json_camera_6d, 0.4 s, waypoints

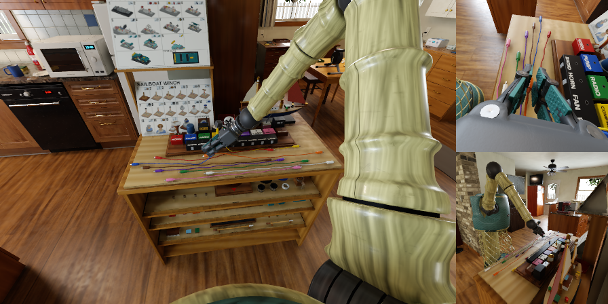R -86 -11 828, -76 54 37, 3 -54 84, 11. Base. Head -29 39. Camera 619, 0 -77 -64
{"arm": {"position": [-0.086, -0.011, 0.828], "rotation": [-0.653, -0.650, -0.388, 0.032, -0.536, 0.844], "gripper": 0.011}, "base": [0.000, 0.000, 0.000], "head": [-0.514, 0.689]}

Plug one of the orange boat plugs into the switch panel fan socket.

{"arm": {"position": [-0.091, -0.082, 0.831], "rotation": [-0.863, -0.504, -0.029, 0.249, -0.476, 0.844], "gripper": 0.000}, "base": [0.000, 0.000, 0.000], "head": [-0.515, 0.688]}
